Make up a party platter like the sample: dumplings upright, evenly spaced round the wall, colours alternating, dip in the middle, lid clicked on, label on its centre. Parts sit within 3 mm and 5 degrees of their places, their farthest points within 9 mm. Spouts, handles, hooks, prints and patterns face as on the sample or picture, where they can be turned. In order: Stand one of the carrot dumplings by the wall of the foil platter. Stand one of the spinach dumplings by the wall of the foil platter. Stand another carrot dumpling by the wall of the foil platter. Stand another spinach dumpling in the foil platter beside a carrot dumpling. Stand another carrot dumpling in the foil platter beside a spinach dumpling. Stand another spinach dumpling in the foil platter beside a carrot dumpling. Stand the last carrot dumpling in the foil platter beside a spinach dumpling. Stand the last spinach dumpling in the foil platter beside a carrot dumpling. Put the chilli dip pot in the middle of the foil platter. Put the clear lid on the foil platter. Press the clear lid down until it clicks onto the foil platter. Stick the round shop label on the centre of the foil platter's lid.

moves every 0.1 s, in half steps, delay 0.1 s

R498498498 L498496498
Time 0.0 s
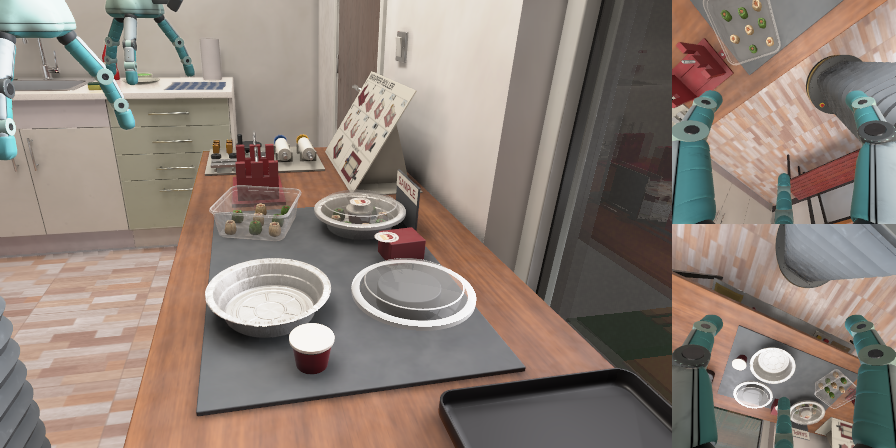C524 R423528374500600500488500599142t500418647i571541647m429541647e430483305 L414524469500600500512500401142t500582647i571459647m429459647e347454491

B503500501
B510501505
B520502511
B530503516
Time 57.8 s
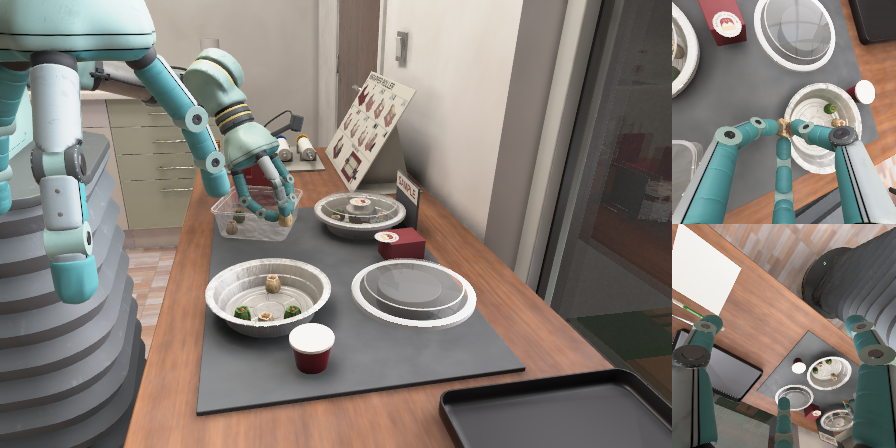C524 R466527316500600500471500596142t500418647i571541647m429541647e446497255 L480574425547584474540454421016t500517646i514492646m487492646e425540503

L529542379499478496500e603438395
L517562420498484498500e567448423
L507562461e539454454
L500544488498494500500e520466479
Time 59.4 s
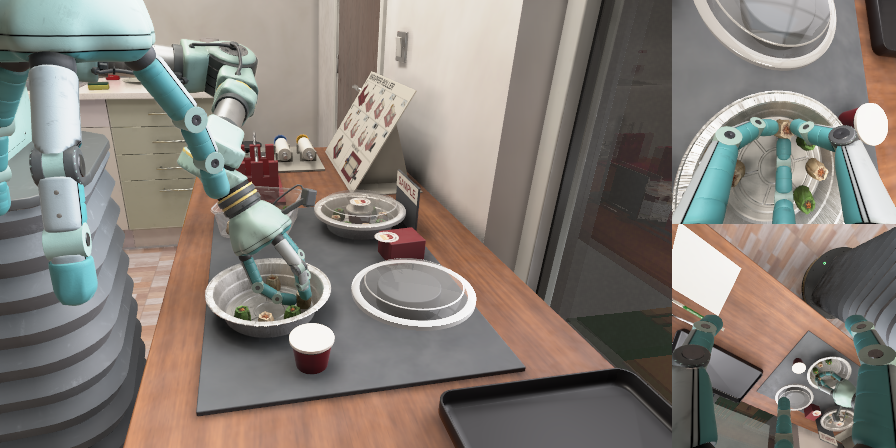C524 R466527316500600500471500596142t500418647i571541647m429541647e446497255 L488596401553583482552452430016t500517646i514492645m487492646e450523477

hold
hold
hold
hold
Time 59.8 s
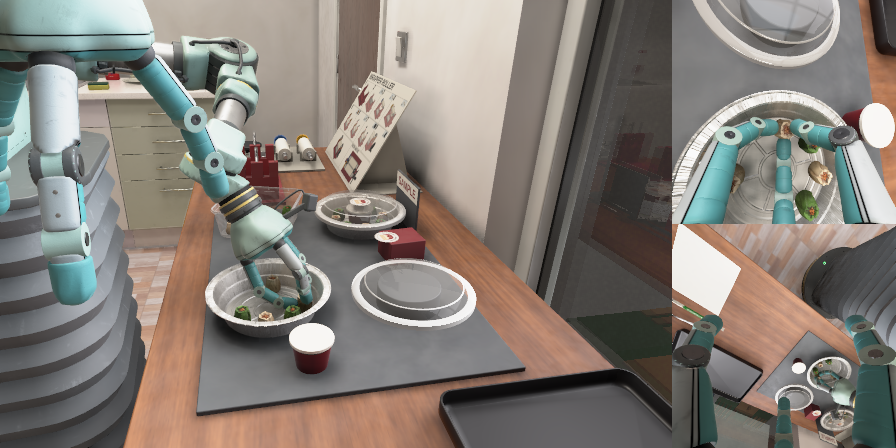C524 R466527316500600500471500596142t500418647i571541647m429541647e446497255 L489598401553583482552451430016t500517646i514492645m487492646e450522476

hold
hold
L496498501
hold
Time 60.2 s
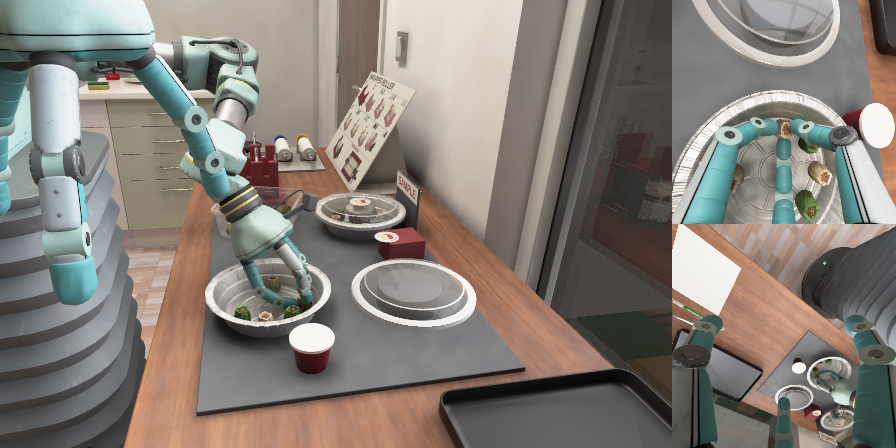C524 R466527316500600500471500596142t500418647i571541647m429541647e446497255 L489597401553583482552452430016t500517646i514492645m487492646e450522476

hold
hold
Lt500499500i498501499m501501499
Lt500501500i501500500m499500500
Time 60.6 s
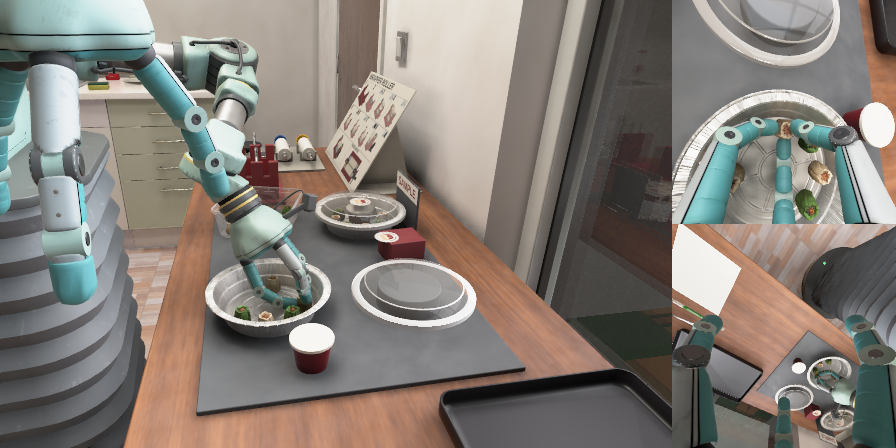C524 R466527316500600500471500596142t500418647i571541647m429541647e446497255 L488598401553583482552451430016t500517646i514492645m487492646e450522476

Lt500503501i503498501m496498501
Lt500504501i504498501m495497501
Li504498501
Li502499500
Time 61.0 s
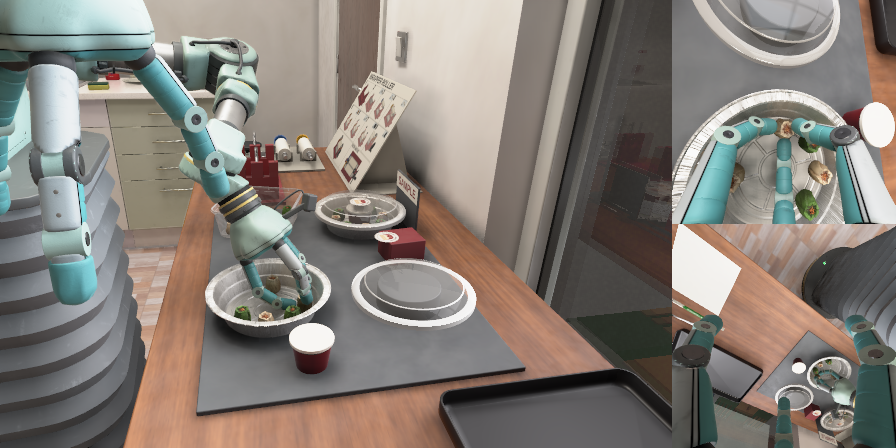C524 R466527316500600500471500596142t500418647i571541647m429541647e446497255 L488598401553583482552452430022t500520647i516491646m484491646e450522476

L495490503i501499500
L493474503
L487450506
L480426506
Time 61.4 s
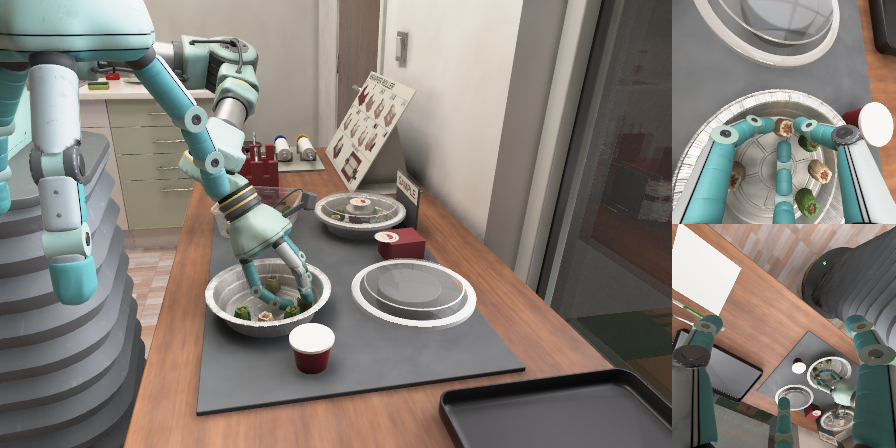C524 R466527316500600500471500596142t500418647i571541647m429541647e446497255 L488596401553583482552451430026t500521647i518490646m482490647e450522477

L475406516499498504500
L467392524500494512500e487410526
L459400553498490520500e468410551
L448426592499486526500
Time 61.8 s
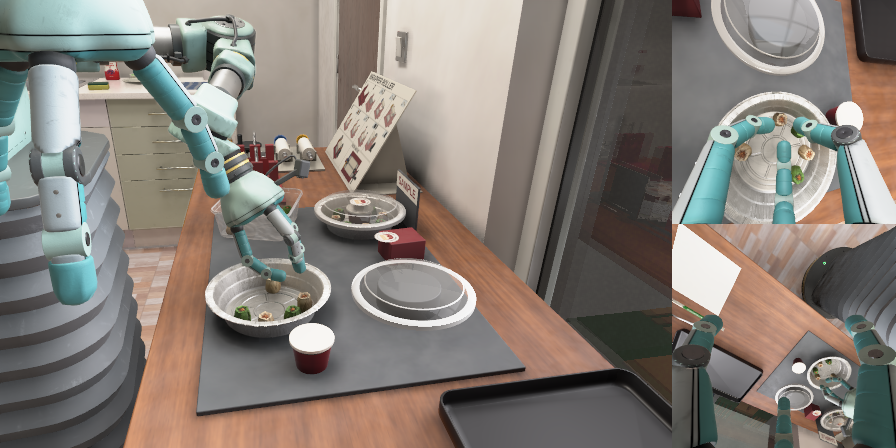C524 R466527316500600500471500596142t500418647i571541647m429541647e446497255 L485583403551584482554452430026t500521647i518489646m482490647e449511480

L443456628500480535500
L442478648499472547500
L443490652501462559500
L445496652505454568500
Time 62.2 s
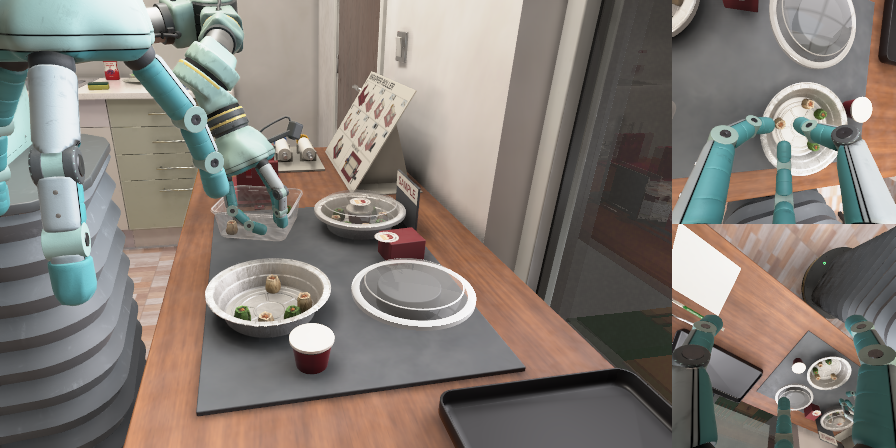C524 R466527316500600500471500596142t500418647i571541647m429541647e446497256 L476573421537592487569464437026t500521647i518489646m482490647e438501495

L443498652511450573500
L443498652517448574500
L443498652519450571500
L441498652521456561500
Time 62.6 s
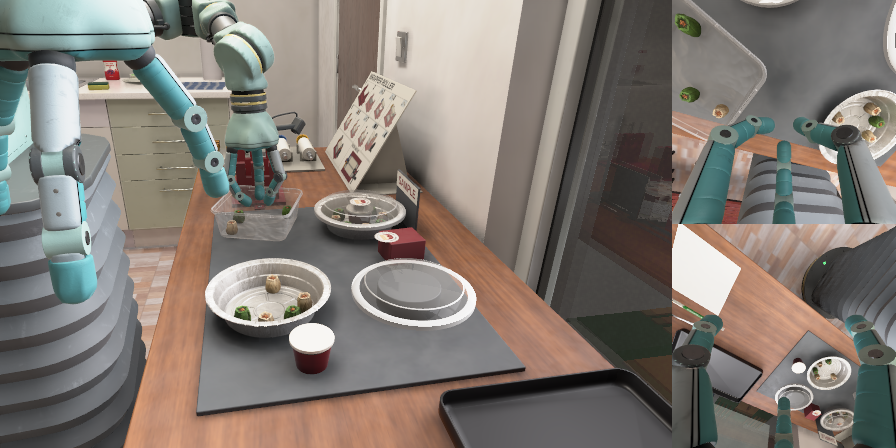C524 R466527316500600500471500596142t500418647i571541647m429541647e446498255 L464573451495600497593504462026t500521647i518489646m482490647e425496507

L444506648519464550500e470480521
L446518636517474540500e474492520
L458530606515482529500
L471540566511488518500
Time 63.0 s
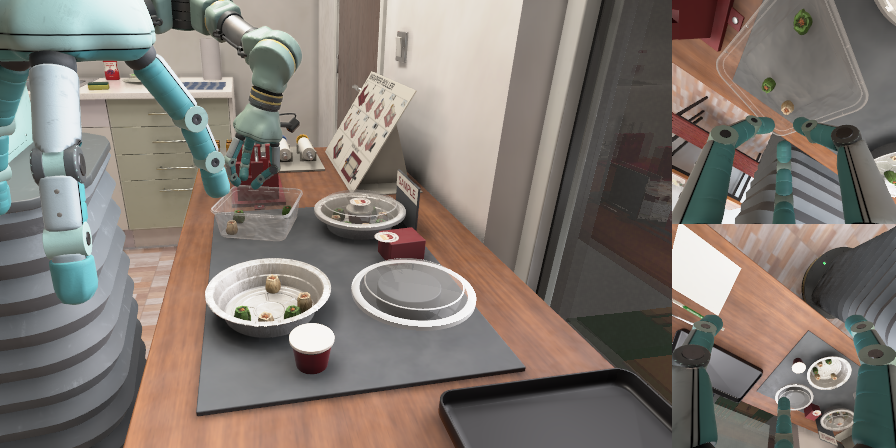C524 R466527316500600500471500596142t500418647i571541647m429541647e446497255 L456574472468595502593531482026t500521647i518489646m482490647e421494510

L486536532508492512500
hold
hold
hold
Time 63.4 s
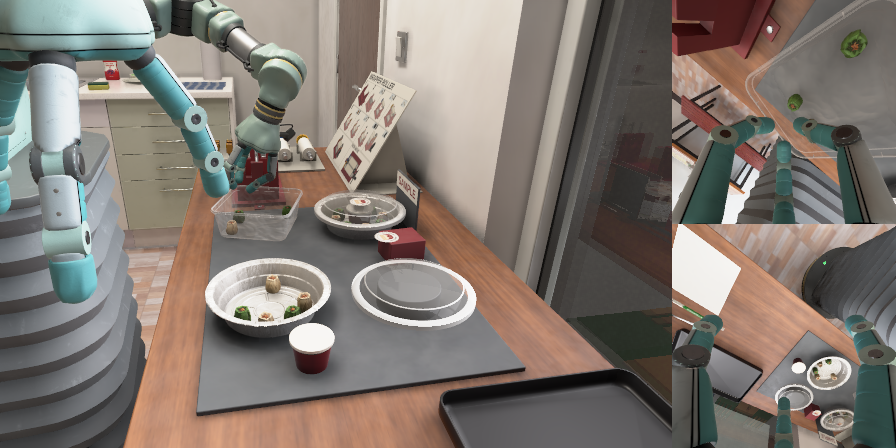C524 R466527316500600500471500596142t500418647i571541647m429541647e446497255 L452580481459591505591541489026t500521647i518489646m482490647e421497511

hold
L496510501t500501500i501500500m499499500
L496524501
L494546501
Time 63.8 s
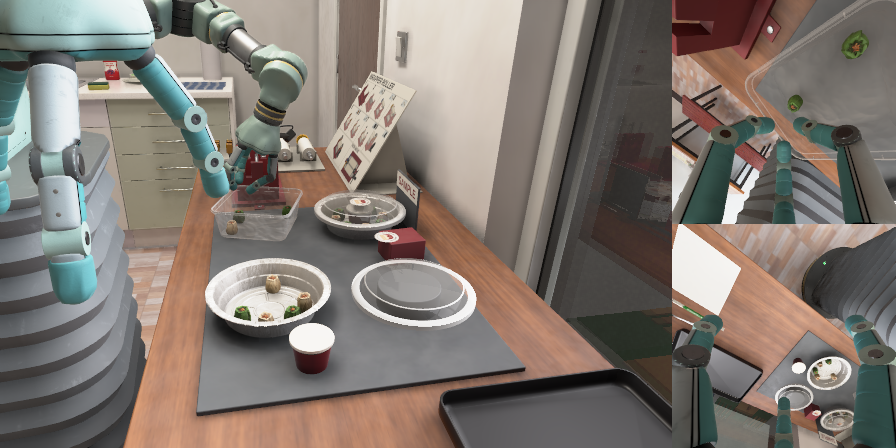C524 R466527316500600500471500596142t500418647i571541647m429541647e446497255 L452581481459591505591541489026t500521647i518489646m482490647e421497511

L492560500
L490568500
L487566502
L489552502
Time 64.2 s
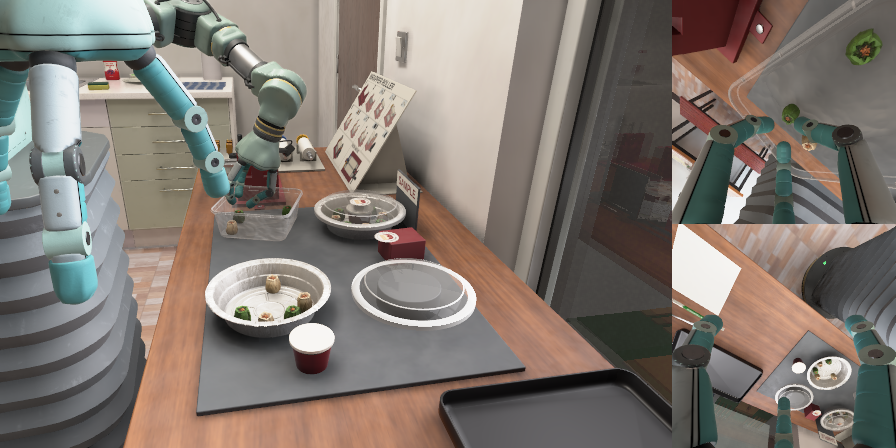C524 R466527316500600500471500596142t500418647i571541647m429541647e446497255 L451590481459591505590541489028t500522647i519489646m481489647e422503511

L491536502
L494518501
hold
hold
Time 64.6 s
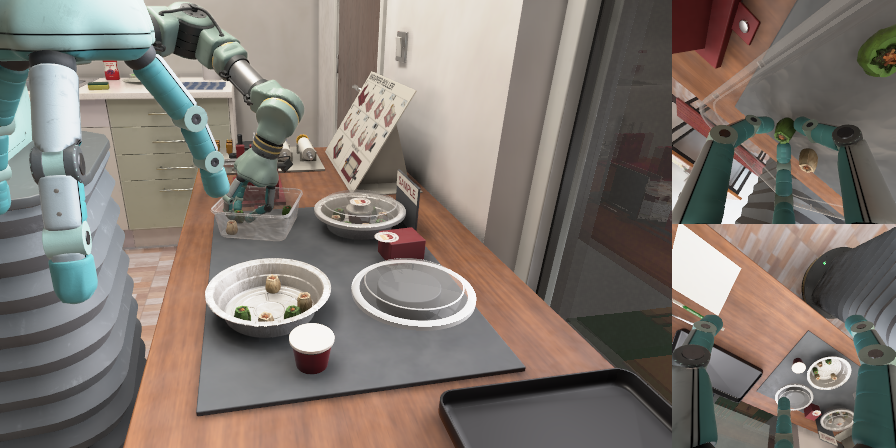C524 R466527316500600500471500596142t500418647i571541647m429541647e446497255 L450597481459591505591541489027t500521647i519489646m481489647e422508511

hold
Lt500499500i499500500m501501500
Lt500497499i496502498m505503498
hold
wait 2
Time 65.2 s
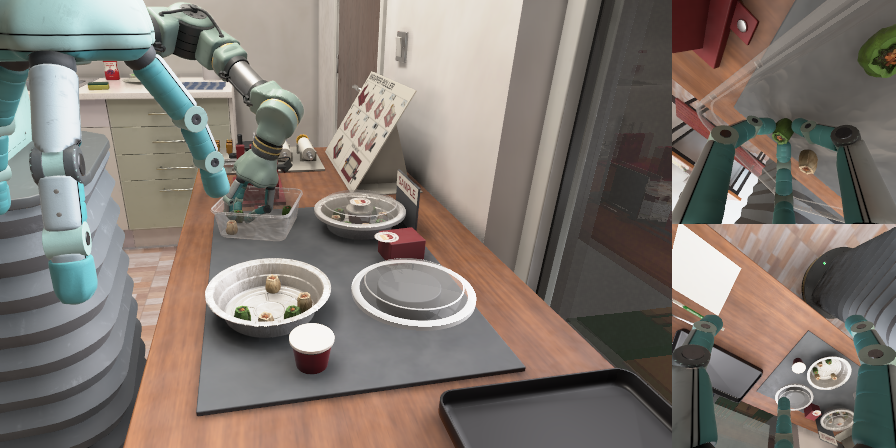C524 R466527316500600500471500596142t500418647i571541647m429541647e446497255 L450598481459591505591541489021t500519646i516491645m484491645e422508511

Li498501500
L498490500
L500478500
L504460499t500498500
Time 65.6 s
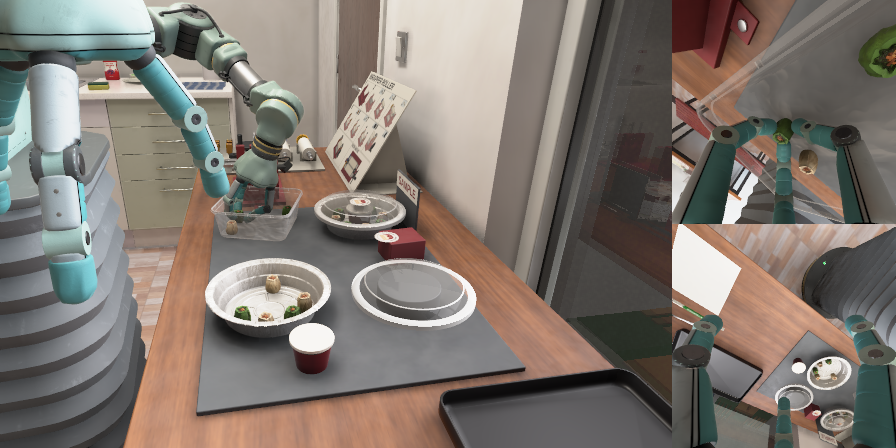C524 R466527316500600500471500596142t500418647i571541647m429541647e446497255 L450598481459591505591541489021t500519646i516491645m485491645e422508511

L506444499
L509432498
L508428500i498501499m502502499
L512422490500504500500t500498499
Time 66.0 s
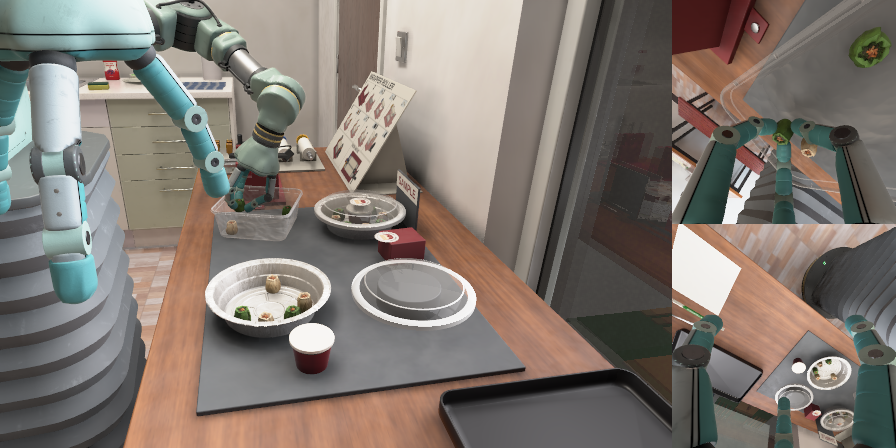C524 R466527316500600500471500596142t500418647i571541647m429541647e446497255 L451590481460591505591541489020t500518646i515491645m485491645e422503511

L517416473500508500500
L524422439500512498500
L527444401500516498500
L529470369498522498500
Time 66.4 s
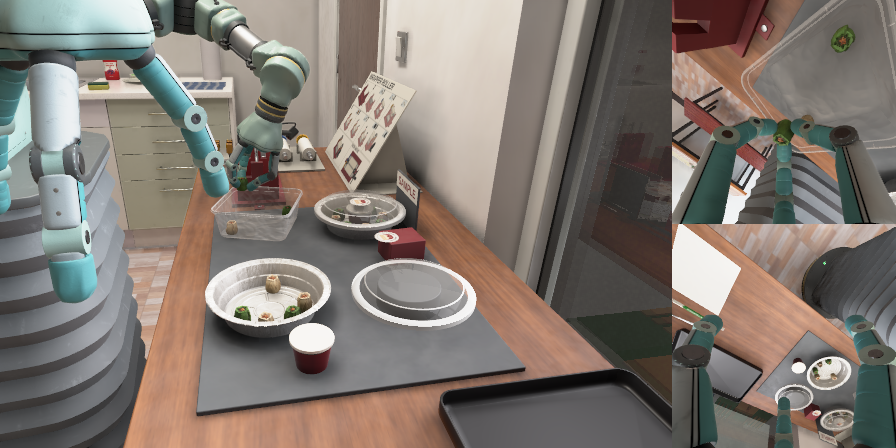C524 R465527316500600500471500596142t500418647i571541647m429541647e446497255 L454577477460592506590540486019t500518646i515491645m485491645e423495508

L530488353498532498500
L529496347498540498500
L529498347500544500500
L527498346500546500500
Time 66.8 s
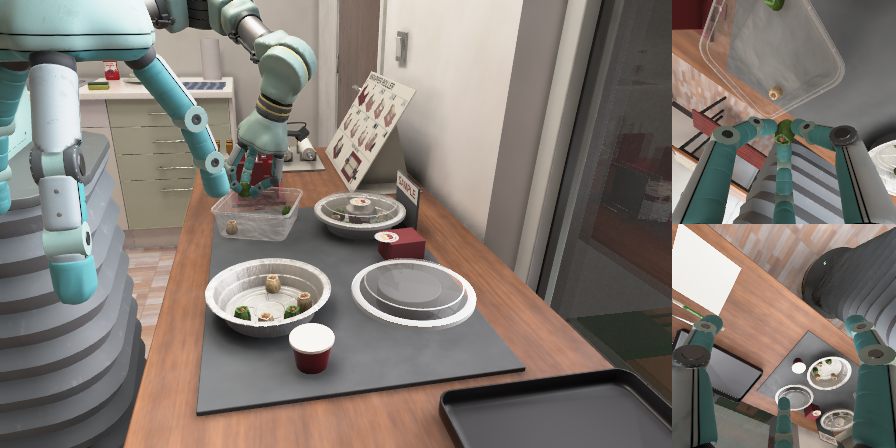C524 R466527316500600500471500596142t500418647i571541647m429541647e446497255 L460573451464592514586539468019t500518646i515491645m485492645e441493490

L529498347500548500500
L529500349500542500500
L529502349500534502500
L524518364500524502500
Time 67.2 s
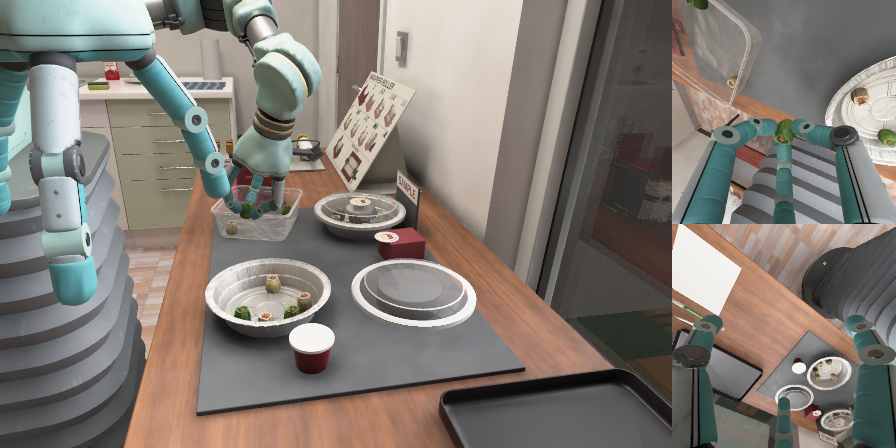C524 R466527316500600500471500596142t500418647i571541647m429541647e446497255 L466573425468592524575540447019t500518646i515491645m485492645e454493465

L518544392500518502500
L511562429500512500500
L507560465500508500500
L500542488
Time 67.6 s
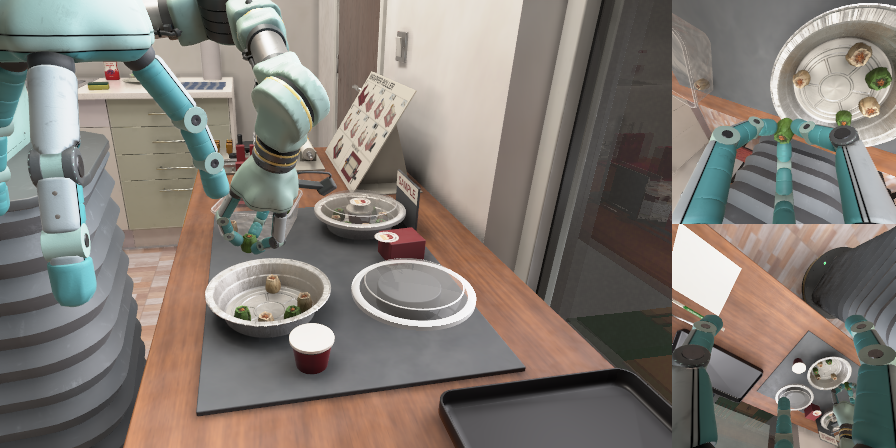C524 R466528316500600500471500596142t500418647i571541647m429541647e446497255 L469579408469591527569541440019t500518646i515491645m485492645e458498450

L498522498498502498500
hold
hold
hold
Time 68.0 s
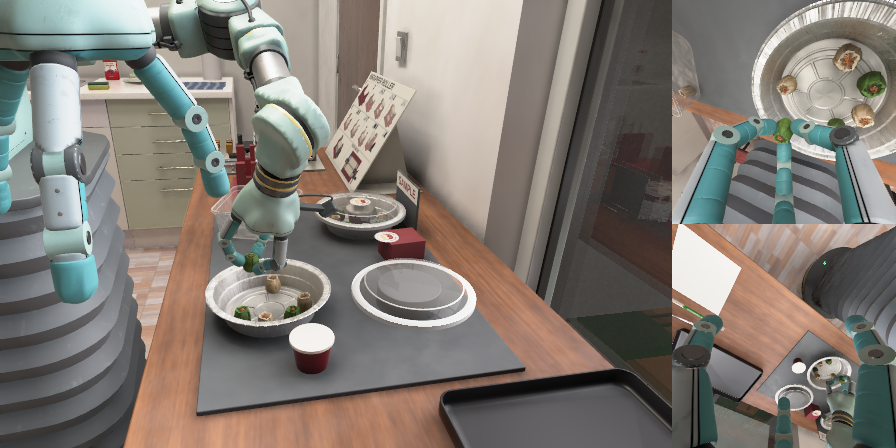C524 R466527316500600500471500596142t500418647i571541647m429541647e446497255 L470585406470591528568541439019t500518646i515491645m485492645e459502448

hold
L495512503
L493528505
L490550508
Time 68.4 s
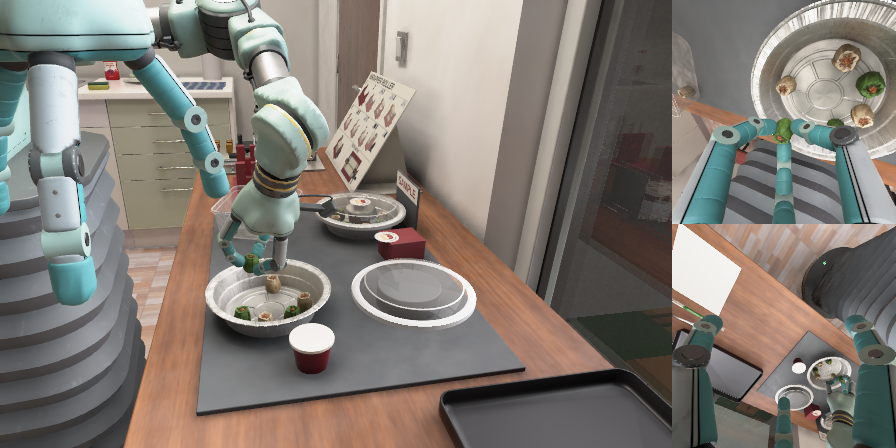C524 R466527316500600500471500596142t500418647i571541647m429541647e446497255 L470585406470591527568541439019t500518646i515491645m485492645e459503448

L490560508
L490556508
L491542504
L493522503
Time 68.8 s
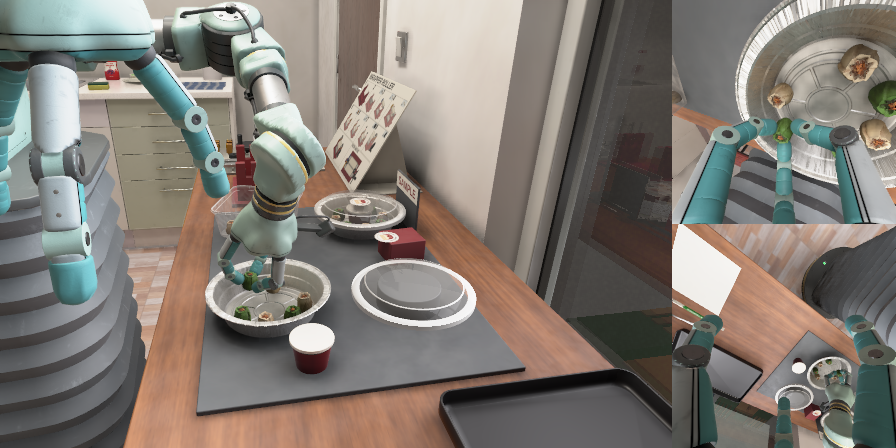C524 R466527316500600500471500596142t500418647i571541647m429541647e446497255 L469595407470591527568541439019t500518646i515491645m485492645e459509448

hold
hold
hold
hold
Lt500499500i499501500m501500500
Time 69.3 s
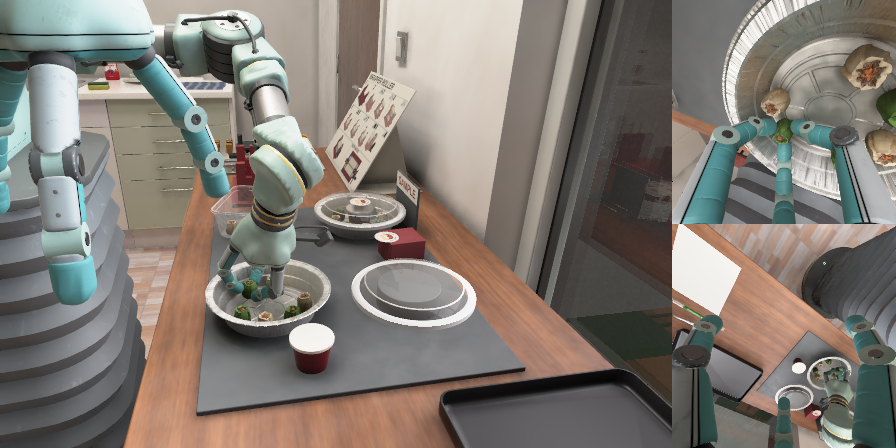C524 R466527316500600500471500596142t500418647i571541647m429541647e446497255 L468598407470591528568541439019t500518646i515491645m485492645e459511448

L498496502t500502500i501499501m499499501
L500484500t500503500i503499501m497498501
L503466496t500503500i503498501
L508440491t500502501i502499501
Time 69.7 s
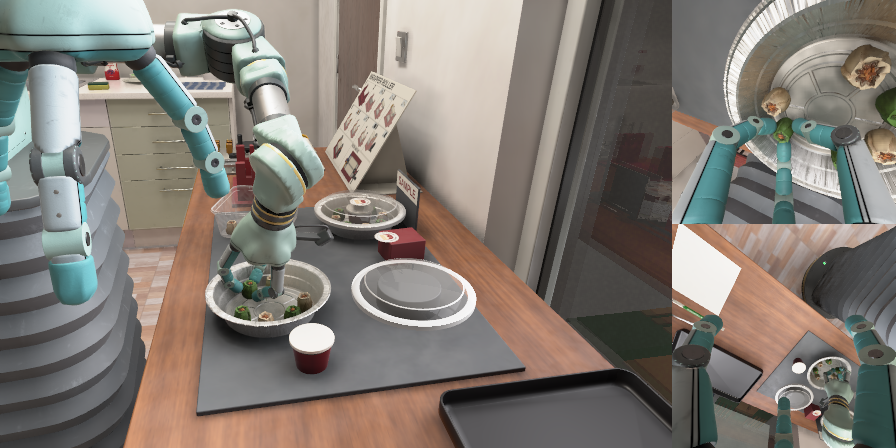C524 R466527316500600500471500596142t500418647i571541647m429541647e446497255 L469597407470591527568541439023t500520646i517491646m483490646e459511448

L510418488500498500500
L514400492500488498500
L509394506499474496500
L494410552500458492500
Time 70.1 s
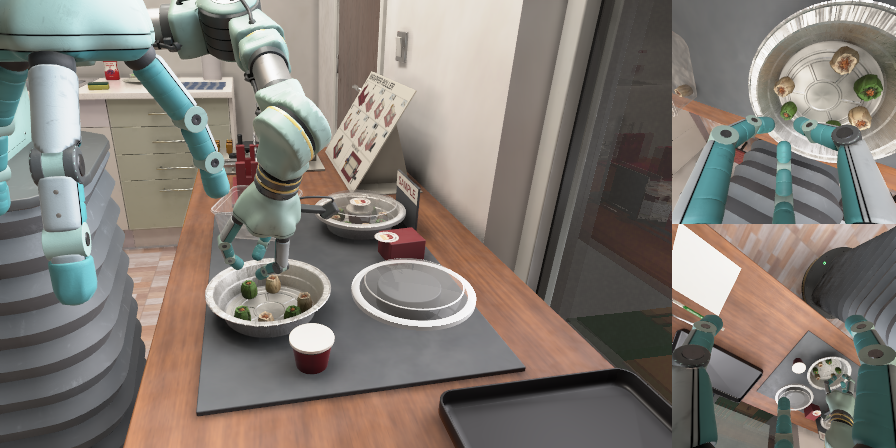C524 R466527316500600500471500596142t500418647i571541647m429541647e446497255 L471581406470592526572540443026t500521647i518490647m482490646e458500449

L476436595498444491500
L466466618498432491500
L463484611497424493500
L466494595501416496500
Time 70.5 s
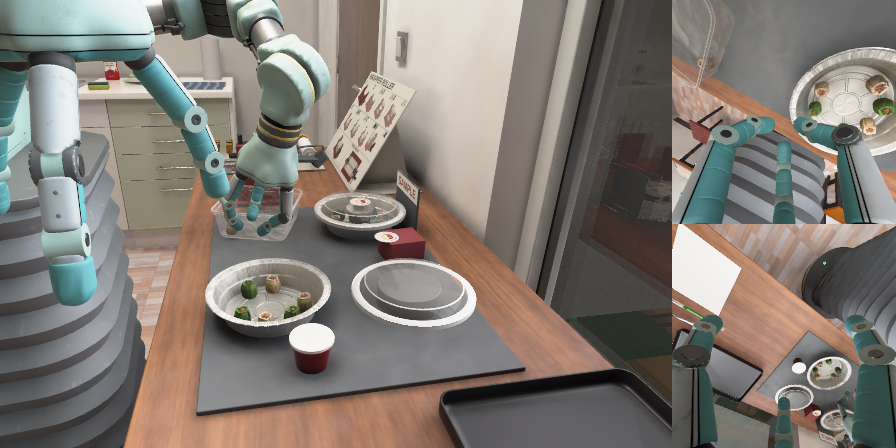C524 R466527316500600500471500596142t500418647i571541647m429541647e446497255 L468573420468593515587535467026t500521647i518490647m482490646e454495465

L470498582500410498500
L473498576502406502500
L474498574501406506500
L473498576502406511500
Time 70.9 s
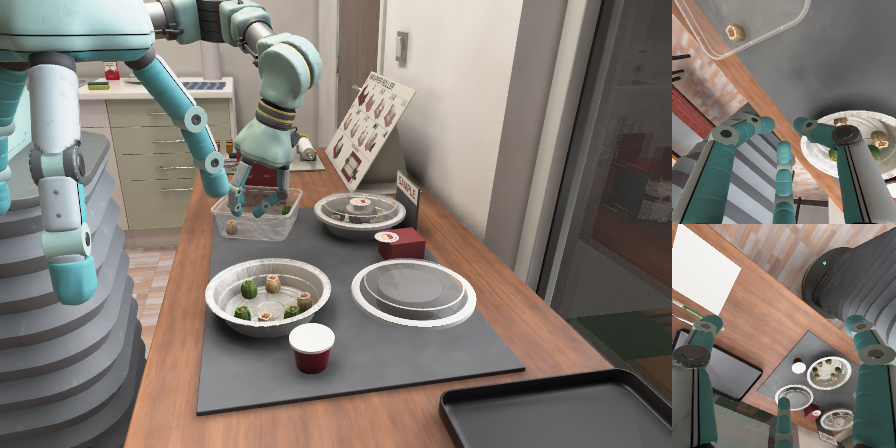C524 R466527316500600500471500596142t500418647i571541647m429541647e446497255 L463573433465594497593535515026t500521647i518490647m482490646e444499487

L473500578503406515500
L473500578505408519500
L471500580503410525500
L468498594503416527500
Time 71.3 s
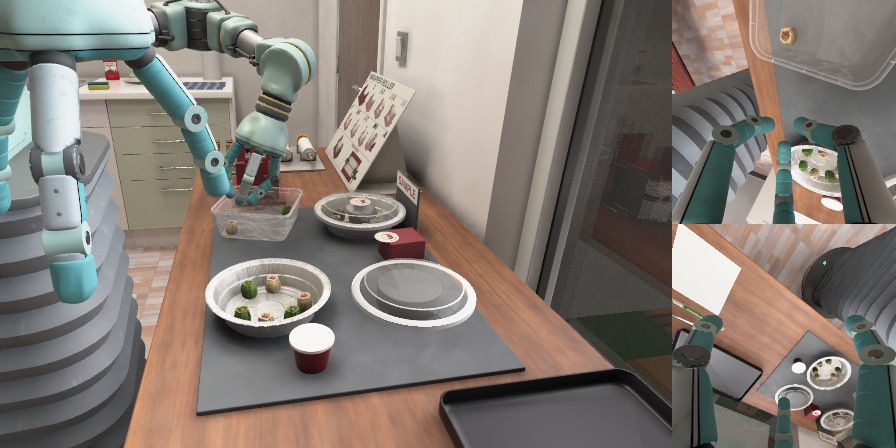C524 R466527316500600500471500596142t500418647i571541647m429541647e446497255 L458573447463590477563542565026t500521647i518490647m482490646e428505506

L464500607503424527500
L462514613503434525500
L462528603502446523500
L474538574503460519500
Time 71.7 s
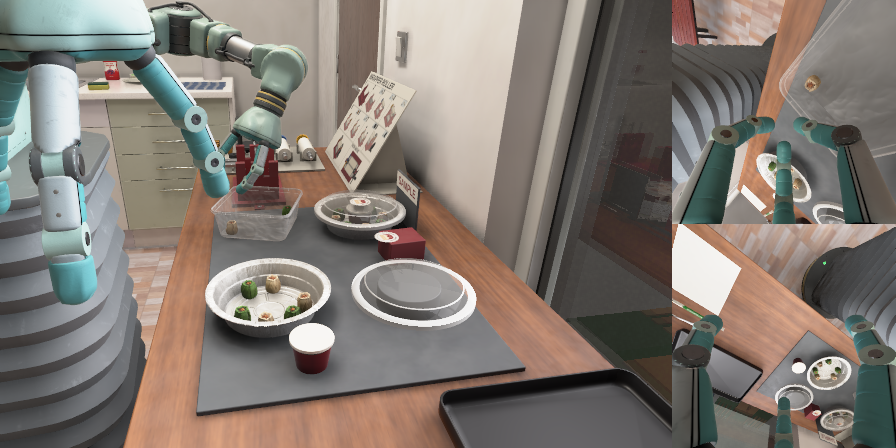C524 R465527316500600500471500596142t500418647i571541647m429541647e446497255 L453575465463585463524548584026t500521647i518490647m482490646e413509517

L484538542502474513500
L493526515500486508500
hold
hold
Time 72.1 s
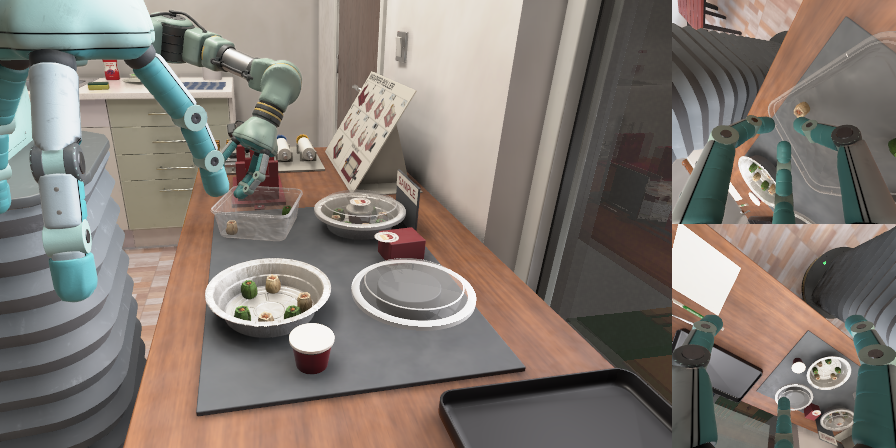C524 R466527316500600500471500596142t500418647i571541647m429541647e446497255 L451580470462583458511549587026t500521647i518490647m482490646e410511519

hold
hold
L496510499t500501500i501499500m499499501
L494522497
L493544495m499500500
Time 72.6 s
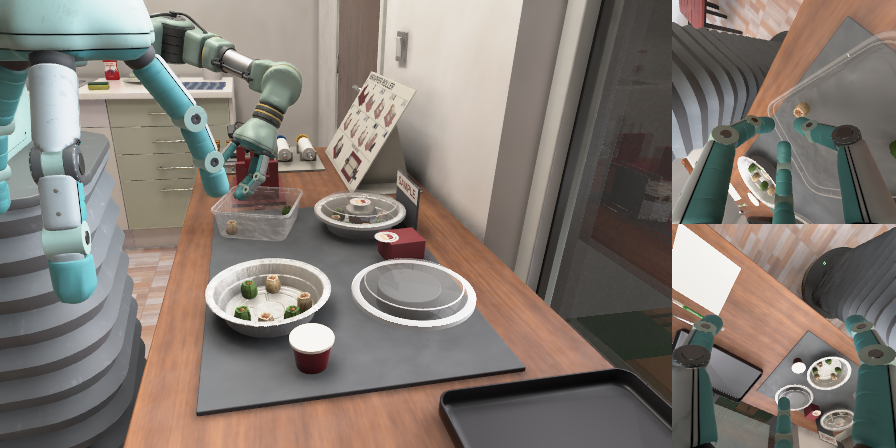C524 R466527316500600500471500596142t500418647i571541647m429541647e446497255 L451581470462583458511549587026t500521647i518490647m482489646e410512519

L491558492
L491566492
L491564492
L493550493
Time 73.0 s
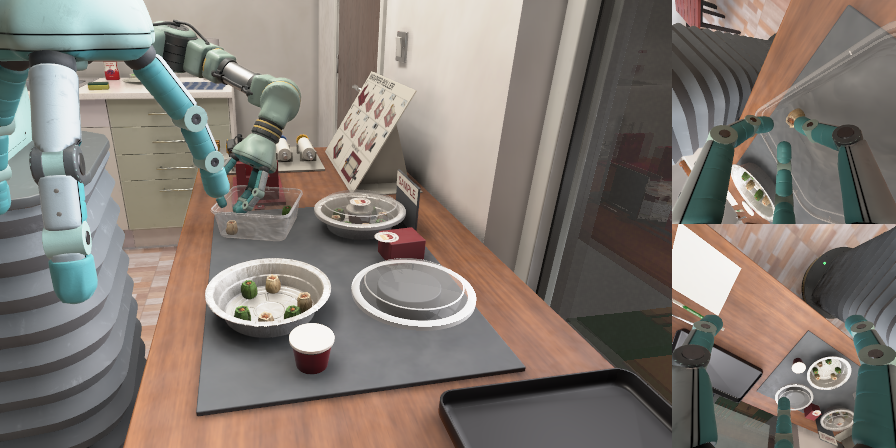C524 R466527316500600500471500596142t500418647i571541647m429541647e446497255 L450591468462582458511549587028t500522647i519489647m481489646e411519518

L493534495
L494518497
hold
hold
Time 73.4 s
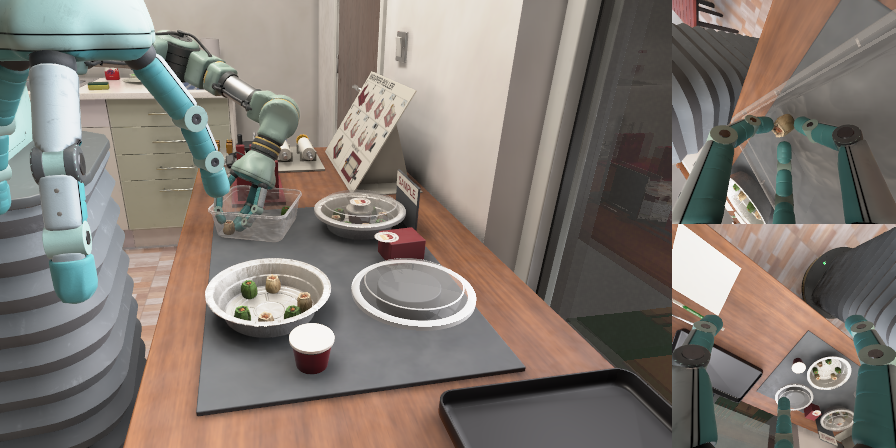C524 R466527316500600500471500596142t500418647i571541647m429541647e446497255 L449597468462583458511549587027t500521646i519489647m481489646e411521517

Li500501500
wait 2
Lt500501500i499501499m501500500
Lt500498499i495503498m504502498
L498492500
L500478502
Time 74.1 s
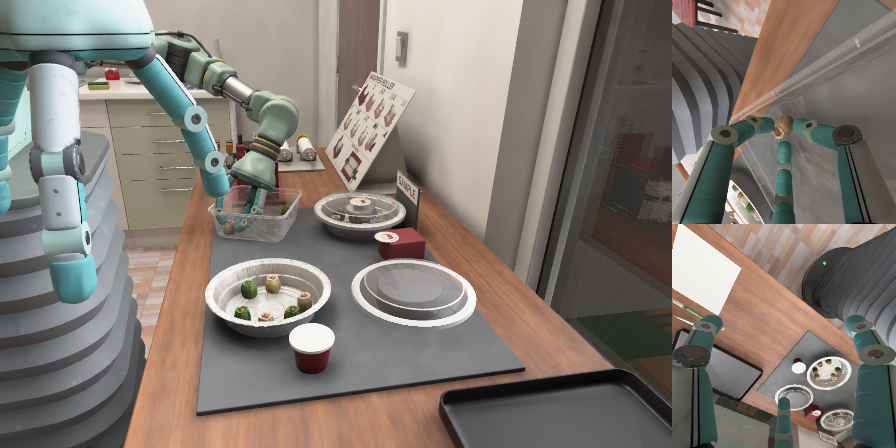C524 R466527316500600500471500596142t500418647i571541647m429541647e446497255 L449597468462583459511549587025t500520646i518490646m482490646e411521517

L503460505
L503444507t500499500
L505432507m501500500
L504426509t500502501i502499501m497498501
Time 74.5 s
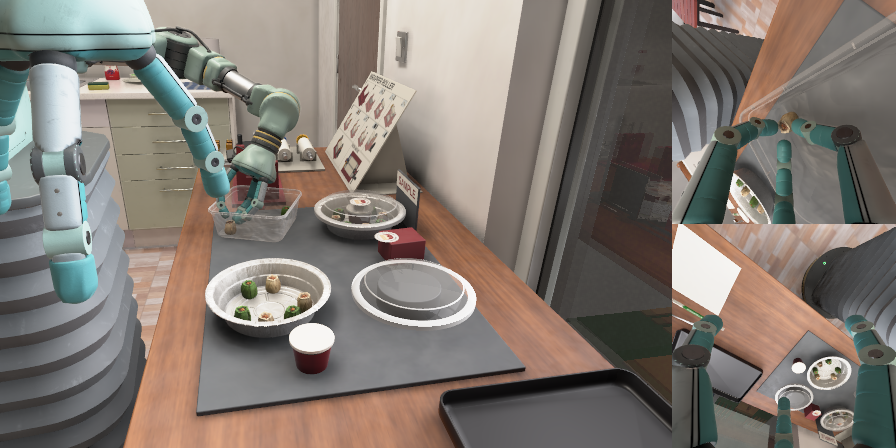C524 R466527316500600500471500596142t500418647i571541647m429541647e446497255 L450592468462583458511549587019t500519645i514492645m485491645e411518518

L509420498502506498500t500499500i499501500m501500500
L515414476503514496500t500499500
L522424437503524494500m502501500
L526448397503530493500t500499501i501499502m499500502
